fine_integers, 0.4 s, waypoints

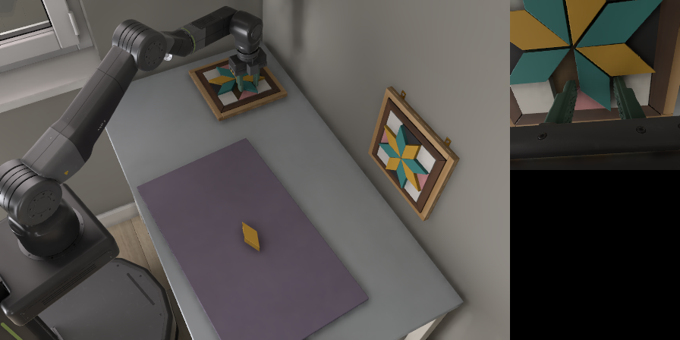R 808 63 37, -1 -1 -100, 96 -28 0, 44. Base. Camera 1 -828 1169, 41 44 -80, 73 -69 0
80796,6299,3718,25158,18797,-124,4355,0,0,0

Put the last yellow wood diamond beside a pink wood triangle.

80005,5542,5817,25157,18791,-109,3955,3,6,1
